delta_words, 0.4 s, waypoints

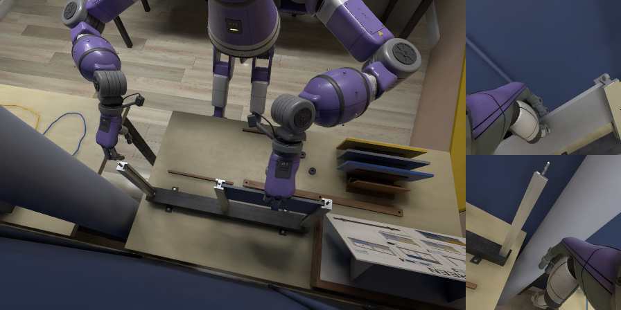R -381 745 372, 1 100 0, -40 0 -92, 42, tips 15 18 124, 23 75 126, 6 75 125, -10 40 66. L 70 633 179, -2 100 -10, 14 10 99, 3, tips 14 -39 123, 24 -55 125, 6 -57 124, -10 -38 58. Base. Camera 1657, -4 91 42, 100 4 0

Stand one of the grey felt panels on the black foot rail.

R down 1 tipaway 0t500500500i500500500m500500500r500500500 L down 89 cw 1 close 3t502485494i497509496m500508496r500500500 B500500500
